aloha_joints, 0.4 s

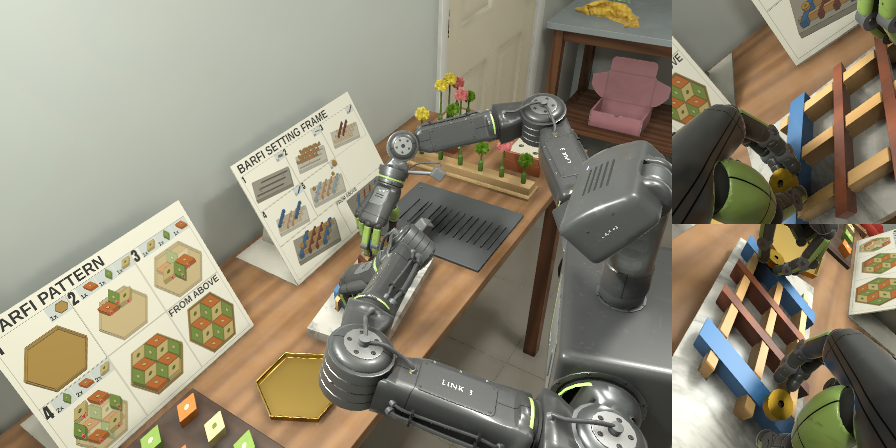R joints -48 117 43 95 138 -59 -59, 461 -302 68, -1 0 -100, 33 94 -1, 43, tips 15 18 125, 23 76 125, 7 76 125, -10 40 66, -21 39 59. L joints 104 5 -94 101 66 -82 89, 443 -106 66, 0 0 -100, -98 19 0, 13, tips 18 -34 123, 24 -58 124, 7 -66 125, -10 -42 56, -22 -42 51. Torso joints 274. Base. Camera 157 747 932, 29 -75 -59, -95 -32 -7
[1.815, 0.082, -1.648, 1.762, 1.150, -1.427, 1.553, 0.14, 0.018, -0.034, 0.123, 0.024, -0.058, 0.124, 0.007, -0.066, 0.125, -0.010, -0.042, 0.056, -0.022, -0.042, 0.051, -0.833, 2.041, 0.753, 1.659, 2.412, -1.022, -1.024, 0.45, 0.015, 0.018, 0.125, 0.023, 0.076, 0.125, 0.007, 0.076, 0.125, -0.010, 0.040, 0.066, -0.021, 0.039, 0.059, 0.274, 0.000, 0.000, 0.000]

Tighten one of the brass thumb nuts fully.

[1.821, 0.046, -1.651, 1.733, 1.162, -1.523, 1.673, 0.15, 0.018, -0.032, 0.124, 0.024, -0.061, 0.124, 0.008, -0.068, 0.125, -0.011, -0.042, 0.056, -0.021, -0.041, 0.051, -0.833, 2.042, 0.753, 1.660, 2.411, -1.021, -1.022, 0.43, 0.015, 0.018, 0.125, 0.023, 0.075, 0.125, 0.007, 0.075, 0.125, -0.010, 0.040, 0.066, -0.021, 0.039, 0.059, 0.274, 0.000, 0.000, 0.000]
